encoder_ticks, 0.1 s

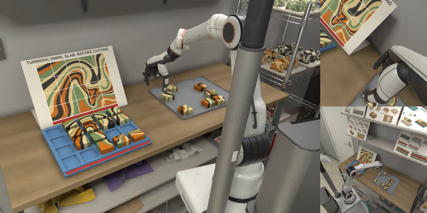R joints -2 15 101 22 43 -67, 672 111 96, -1 0 -100, 82 57 0, 53, tips 21 15 177, 22 117 178, 9 62 106, -14 57 93, -31 56 85. Torso joints 461. Base. Camera -507 507 724, 80 -29 -52, -32 -95 4
2028,2219,3196,2303,2535,1291,53,21,15,177,22,117,178,9,62,106,-14,57,93,-31,56,85,461,0,0,2048

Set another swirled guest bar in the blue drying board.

2094,2299,3087,2311,2655,1119,53,21,16,177,22,117,178,9,62,106,-14,57,93,-30,56,84,461,0,0,2048
